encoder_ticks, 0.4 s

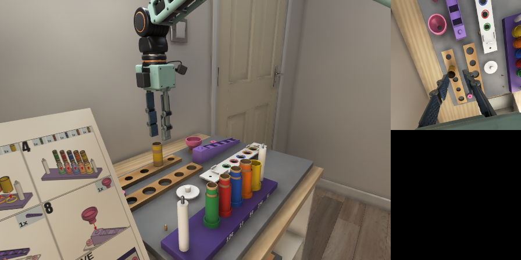R joints -11 53 -16 58 13 72 -93, 669 40 145, -1 0 -100, -100 -1 1, 43. Torso joints 341. Base. Camera 193 414 345, 64 -70 -32, -74 -67 -1
1918,2646,1864,2712,2201,2862,985,43,341,0,0,2048

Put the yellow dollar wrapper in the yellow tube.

1925,2677,1869,2666,2203,2867,990,43,342,0,0,2048
